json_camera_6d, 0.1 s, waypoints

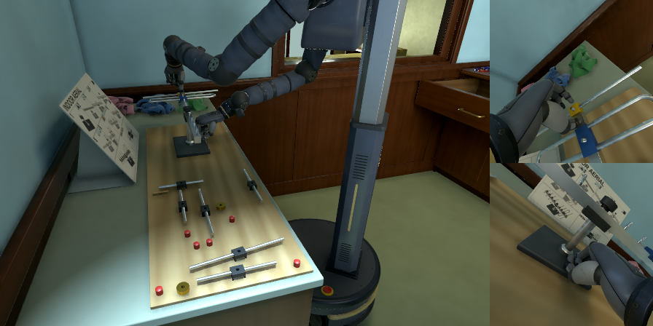R -173 -82 1257, -33 88 33, -90 -19 -38, 0, tips 34 68 99, 20 42 63, 5 40 64, -10 37 58, -22 37 55. L -265 -296 1345, 2 89 46, 26 44 -86, 20, tips 15 -23 124, 15 -71 125, 6 -44 73, -10 -41 64, -22 -39 58. Base. Camera 1298, -1 -89 -46
{"right": {"position": [-0.173, -0.082, 1.257], "rotation": [0.275, 0.428, -0.861, -0.903, -0.192, -0.384], "gripper": 0.000, "thumb": [0.034, 0.068, 0.099], "index": [0.020, 0.042, 0.063], "middle": [0.005, 0.040, 0.064], "ring": [-0.010, 0.037, 0.058], "little": [-0.022, 0.037, 0.055]}, "left": {"position": [-0.265, -0.296, 1.345], "rotation": [0.966, -0.133, 0.222, 0.258, 0.439, -0.861], "gripper": 0.020, "thumb": [0.015, -0.023, 0.124], "index": [0.015, -0.071, 0.125], "middle": [0.006, -0.044, 0.073], "ring": [-0.010, -0.041, 0.064], "little": [-0.022, -0.039, 0.058]}, "base": [0.000, 0.000, 0.000]}

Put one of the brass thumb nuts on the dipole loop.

{"right": {"position": [-0.171, -0.071, 1.267], "rotation": [0.267, 0.446, -0.854, -0.910, -0.176, -0.376], "gripper": 0.000, "thumb": [0.032, 0.059, 0.106], "index": [0.020, 0.042, 0.064], "middle": [0.005, 0.040, 0.064], "ring": [-0.010, 0.037, 0.059], "little": [-0.022, 0.037, 0.055]}, "left": {"position": [-0.267, -0.295, 1.346], "rotation": [0.966, -0.135, 0.221, 0.258, 0.439, -0.861], "gripper": 0.020, "thumb": [0.015, -0.022, 0.124], "index": [0.015, -0.072, 0.125], "middle": [0.006, -0.044, 0.073], "ring": [-0.010, -0.041, 0.064], "little": [-0.022, -0.039, 0.058]}, "base": [0.000, 0.000, -0.001]}
